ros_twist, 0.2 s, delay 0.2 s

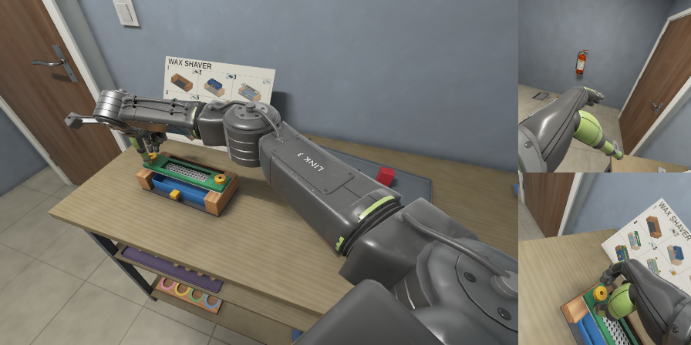R 696 -81 100, 0 0 -100, 89 -45 0, 41, tips 15 19 124, 24 75 125, 7 75 125, -10 40 66, -21 39 60. L 462 259 493, 78 -35 -52, -51 -84 -19, 96, tips 15 12 123, 21 -106 124, 4 -106 125, -13 -107 122, -28 -104 102. Base. Head -35 43. Camera 91 -45 519, 60 -41 -69, -57 -82 0

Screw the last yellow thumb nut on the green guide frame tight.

right_twist: {linear: {x: 0.000, y: 0.001, z: 0.002}, angular: {x: -0.02, y: 0.00, z: 0.70}}
right_gripper: {position: 0.041}
right_thumb: {thumb_x: 0.000, thumb_y: 0.000, thumb_z: 0.000}
right_index: {index_x: 0.000, index_y: 0.000, index_z: 0.000}
right_middle: {middle_x: 0.000, middle_y: 0.000, middle_z: 0.000}
right_ring: {ring_x: 0.000, ring_y: 0.000, ring_z: 0.000}
right_little: {little_x: 0.000, little_y: 0.000, little_z: 0.000}
left_twist: {linear: {x: 0.000, y: 0.002, z: 0.000}, angular: {x: 0.00, y: 0.00, z: 0.00}}
left_gripper: {position: 0.096}
left_thumb: {thumb_x: 0.000, thumb_y: 0.000, thumb_z: 0.000}
left_index: {index_x: 0.000, index_y: 0.000, index_z: 0.000}
left_middle: {middle_x: 0.000, middle_y: 0.000, middle_z: 0.000}
left_ring: {ring_x: 0.000, ring_y: 0.000, ring_z: 0.000}
left_little: {little_x: 0.000, little_y: 0.000, little_z: 0.000}
cmd_vel: {linear: {x: 0.000, y: 0.000}, angular: {z: 0.00}}
head: {pan: 0.00, tilt: 0.00}
